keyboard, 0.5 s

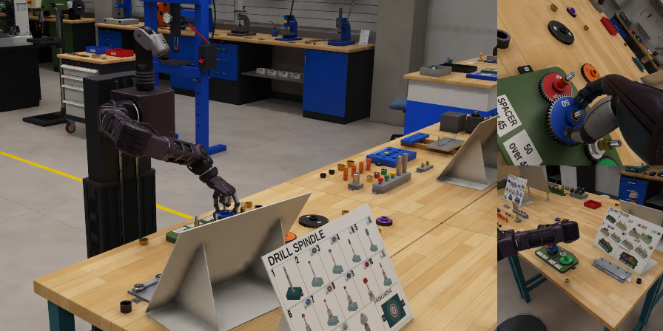R -62 743 1960, 0 100 0, 96 0 -29, 38, tips 12 13 104, 21 64 105, 6 63 105, -8 35 50, -18 34 46. Base. Camera 1671, 0 29 96, 100 -2 0

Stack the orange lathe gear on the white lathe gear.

> d11 r53 s6 z4 thumb 0 -3 0 index -1 3 0 middle 0 3 0 ring 0 -1 3 little 0 0 1
